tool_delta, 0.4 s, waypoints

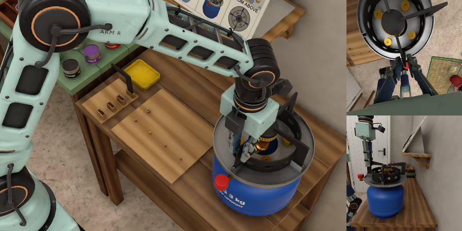R 129 915 541, 0 100 0, 72 0 -70, 19. Camera 1214, -2 82 57, 100 2 0

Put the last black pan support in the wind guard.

R501494460500500499500
